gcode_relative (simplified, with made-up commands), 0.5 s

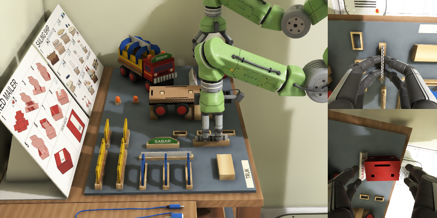R 432 -306 98, 0 0 -100, -98 -20 0, 106, tips 18 -61 146, 18 61 146, -18 61 146, -18 -60 146. L 471 186 41, 0 0 -100, 1 100 0, 0, tips 18 7 146, 18 -8 146, -18 -8 146, -18 8 146. Base. Camera 578 1554 833, 2 -89 -46, -100 -1 -3

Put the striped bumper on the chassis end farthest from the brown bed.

T1 G91 G1 X0.0 Y0.0 Z0.0 A0.0 B0.0 C0.0 S105.8
T2 G91 G1 X-6.1 Y-18.5 Z45.7 A-1.2 B0.9 C-8.9 S0.0
